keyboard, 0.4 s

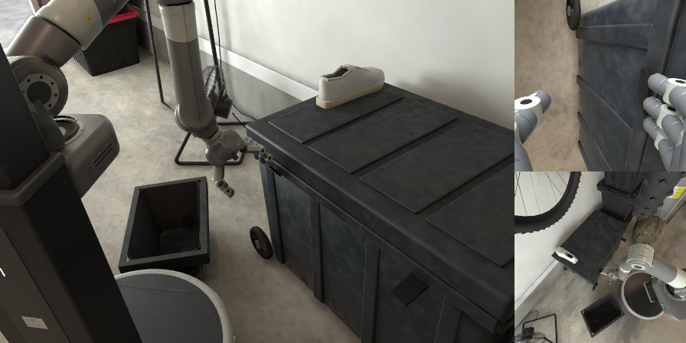R -109 732 1054, 37 89 25, 75 -45 49, 115, tips 0 -73 176, 30 65 179, 0 65 179, -30 70 178. Camera 1273, -6 57 82, 99 10 0

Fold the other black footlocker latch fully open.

> d6 r19 w4 x6 thumb 0 6 0 index 0 2 -1 middle 0 3 -1 ring 0 -6 0
